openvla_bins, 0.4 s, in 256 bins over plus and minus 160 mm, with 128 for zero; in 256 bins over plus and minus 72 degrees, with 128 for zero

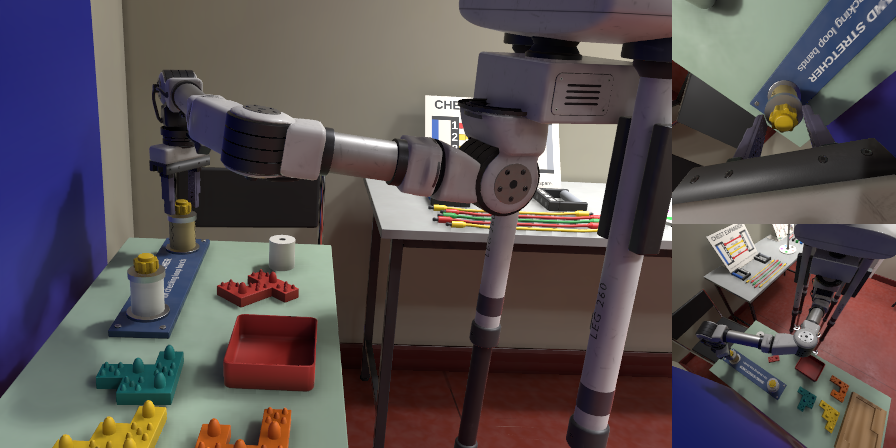R -300 -38 1221, -5 94 33, -56 24 -79, 51. Base. Camera 477, 5 -95 -32

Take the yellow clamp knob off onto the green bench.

128 128 128 128 129 128 25 128 128 128
